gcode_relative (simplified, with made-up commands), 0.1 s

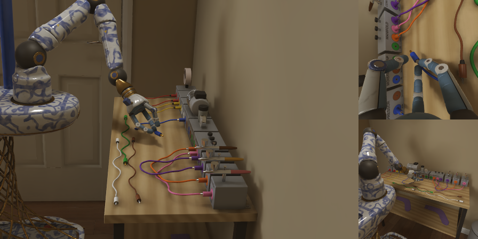R 525 -96 59, 54 -56 -63, -43 46 -78, 18, tips 0 -32 146, 9 4 148, -7 4 148. Base. Camera 421 -1585 660, 13 93 -35, 99 -11 6

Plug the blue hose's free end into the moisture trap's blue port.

G91 G1 X4.1 Y4.0 Z6.0 A-0.9 B-0.6 C3.7 S2.9
